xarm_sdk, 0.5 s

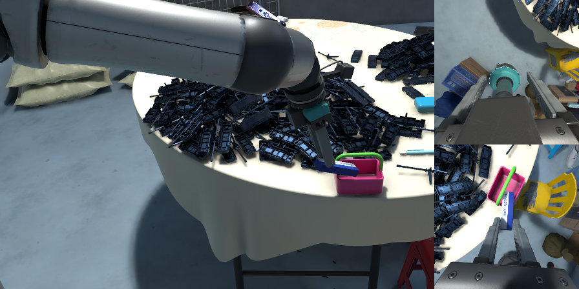R 351 -555 841, 10 -24 -96, -93 -37 -1, 25. L 397 -58 1063, 0 0 -100, 0 -100 0, 80. Camera -422 -479 1379, 83 14 -54, 10 -99 -10
right.set_servo_cartesian([351.4, -554.7, 840.7, -179.6, -15.3, -68.7])
right.set_gripper_position(264)
left.set_servo_cartesian([397.1, -57.6, 1063.3, 180.0, 0.0, 0.0])
left.set_gripper_position(850)

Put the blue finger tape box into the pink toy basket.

right.set_servo_cartesian([359.3, -575.7, 823.6, -179.3, -15.8, -68.8])
right.set_gripper_position(199)
left.set_servo_cartesian([397.0, -57.4, 1063.3, 180.0, 0.0, 0.0])
